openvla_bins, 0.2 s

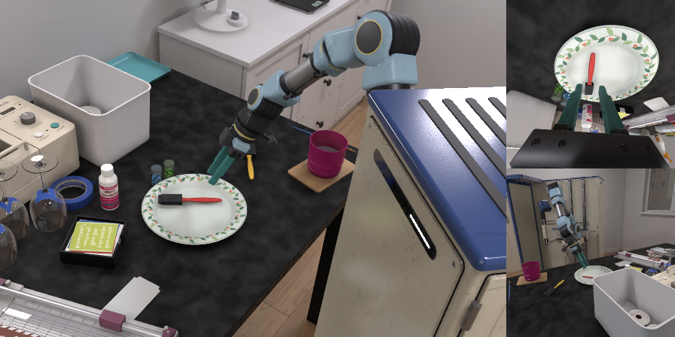R -101 16 1495, -54 70 46, 14 61 -78, 32. Camera 1032, 8 -78 -62

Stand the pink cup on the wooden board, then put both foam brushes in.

122 136 131 126 129 128 100
